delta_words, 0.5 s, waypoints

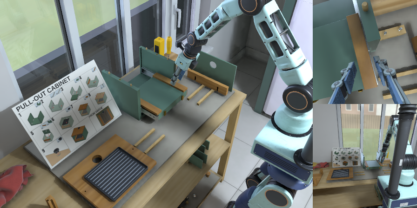R 98 982 1237, -26 94 21, 64 0 77, 45. Base. Camera 1119, 0 68 73, 100 0 0

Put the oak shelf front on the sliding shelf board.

R right 99 up 24 away 15 tipaway 0 close 13 B500500500
